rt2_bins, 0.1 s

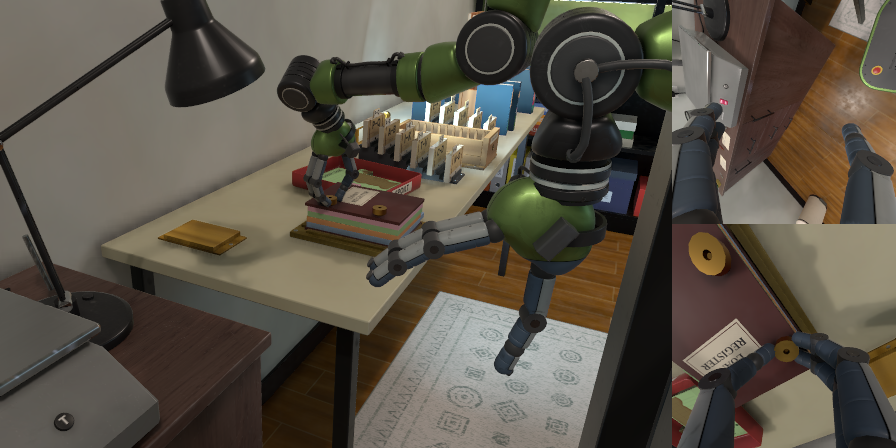R 386 -407 889, 0 -1 -100, 78 62 0, 17, tips 0 -17 145, 12 17 146, -12 18 147. L 233 219 1014, 59 -1 -81, -81 0 -59, 126, tips 0 75 145, 12 -74 147, -12 -74 147. Base. Camera 306 674 1286, 6 -92 -39, -100 -8 3

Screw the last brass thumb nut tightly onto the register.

0 128 128 128 127 128 130 216 128 126 128 128 129 128 128 130 128 128 128 128 128 128 128 0 128 128 128 128 128 128 128 128 128 128 128 128
